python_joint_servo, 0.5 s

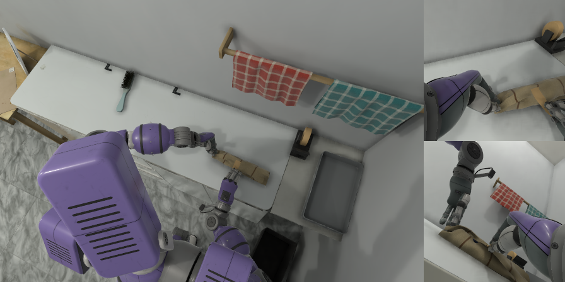R joints 17 25 -59 92 -102 -66 119, 413 -75 844, 90 -1 -43, 43 0 90, 0, tips 14 39 126, 17 51 125, 4 46 125, -13 47 122. L joints 74 39 -84 98 51 -51 76, 464 36 840, -29 -42 -86, -95 1 31, 0, tips 14 -39 125, 20 -50 126, 3 -48 125, -13 -47 121. Torso joints 485. Base. Camera 144 -190 1965, 30 21 -93, 39 -92 -8
right.servo_j([0.292, 0.441, -1.029, 1.609, -1.787, -1.145, 2.075])
right.gripper.move(0.000)
right.move_thumb(0.014, 0.039, 0.126)
right.move_index(0.017, 0.051, 0.125)
right.move_middle(0.004, 0.046, 0.125)
right.move_ring(-0.013, 0.047, 0.122)
left.servo_j([1.288, 0.673, -1.457, 1.707, 0.885, -0.886, 1.330])
left.gripper.move(0.000)
left.move_thumb(0.014, -0.039, 0.125)
left.move_index(0.020, -0.050, 0.126)
left.move_middle(0.003, -0.048, 0.125)
left.move_ring(-0.013, -0.047, 0.121)
torso.move(0.485)
base.move(0.000, 0.000, 0.000)

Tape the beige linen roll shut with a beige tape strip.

right.servo_j([0.292, 0.440, -1.028, 1.607, -1.780, -1.140, 2.071])
right.move_thumb(0.017, 0.066, 0.116)
right.move_index(0.020, 0.036, 0.119)
right.move_middle(0.005, 0.040, 0.122)
left.servo_j([1.284, 0.671, -1.458, 1.703, 0.883, -0.881, 1.328])
left.move_thumb(0.017, -0.058, 0.119)
left.move_index(0.020, -0.041, 0.122)
left.move_middle(0.004, -0.044, 0.123)
